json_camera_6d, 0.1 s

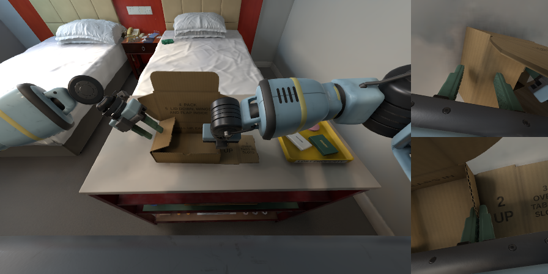R 49 20 523, 1 31 95, 100 2 -1, 2. L -181 -16 493, 59 50 63, 81 -36 -47, 50. Base. Head 0 52. Camera 1273, 0 -62 -78
{"right": {"position": [0.049, 0.020, 0.523], "rotation": [0.018, -0.950, 0.312, 1.000, 0.015, -0.012], "gripper": 0.002}, "left": {"position": [-0.181, -0.016, 0.493], "rotation": [0.004, -0.785, 0.620, 0.805, -0.365, -0.468], "gripper": 0.050}, "base": [0.000, 0.000, 0.000], "head": [0.000, 0.900]}

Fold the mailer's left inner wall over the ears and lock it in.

{"right": {"position": [0.049, 0.021, 0.524], "rotation": [0.018, -0.949, 0.314, 1.000, 0.014, -0.013], "gripper": 0.000}, "left": {"position": [-0.160, -0.013, 0.494], "rotation": [0.001, -0.837, 0.547, 0.942, -0.183, -0.282], "gripper": 0.050}, "base": [0.000, 0.000, 0.000], "head": [0.002, 0.899]}
